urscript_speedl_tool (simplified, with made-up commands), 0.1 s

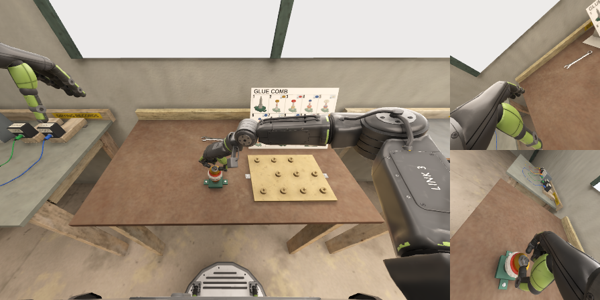R -40 474 355, 0 100 1, -96 -1 28, 18, tips 17 24 107, 17 70 108, 6 44 74, -10 40 66, -22 39 60. L -390 182 330, 0 100 0, 0 0 -100, 96, tips 15 12 123, 21 -106 124, 4 -106 125, -13 -107 122, -28 -104 102. Base. Head 0 46. Camera 562, 0 72 69, 100 0 0

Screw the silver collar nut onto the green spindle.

right: speedl(in_tool([-0.005, 0.000, -0.006, -0.01, 0.00, -1.24]), a=5)
right: rq_move(210)
right: set_thumb([0.000, 0.000, 0.000])
right: set_index([0.000, 0.000, 0.000])
right: set_middle([0.000, 0.000, 0.000])
right: set_ring([0.000, 0.000, 0.000])
right: set_little([0.000, 0.000, 0.000])
left: speedl(in_tool([0.000, 0.000, 0.000, 0.00, 0.00, 0.00]), a=5)
left: rq_move(0)
left: set_thumb([0.000, 0.000, 0.000])
left: set_index([0.000, 0.000, 0.000])
left: set_middle([0.000, 0.000, 0.000])
left: set_ring([0.000, 0.000, 0.000])
left: set_little([0.000, 0.000, 0.000])
set_base([0.000, 0.000, 0.00])
set_head([0.00, 0.00])
